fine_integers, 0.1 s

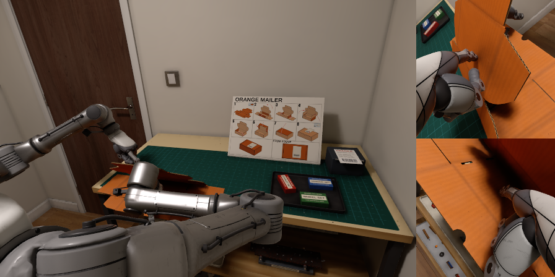R 527 -19 839, -7 -2 -100, 92 38 -7, 104, tips 6 -32 122, 27 156 102, 5 36 100, -11 34 97. L 653 157 940, 0 10 -100, 10 99 10, 0, tips 29 -91 94, 32 -148 111, 5 -43 69, -11 -40 64. Base. Camera -43 -444 1419, 86 30 -41, 29 -95 -7
52692,-1888,83941,-17167,-25768,900,10370,624,-3163,12230,2699,15649,10230,549,3559,9995,-1058,3394,9688,65273,15696,94010,-1546,-31332,-1529,0,2886,-9084,9396,3211,-14850,11146,529,-4303,6920,-1095,-4031,6376,0,0,0

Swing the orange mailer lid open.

52576,-2174,83234,-17150,-25451,1524,9647,631,-3158,12234,2512,14803,11177,705,3460,10153,-1048,3365,9721,69871,17488,94701,-1597,-31394,-197,0,2881,-9077,9411,3713,-14668,11225,548,-4285,6890,-1092,-3986,6423,18,-2,-2
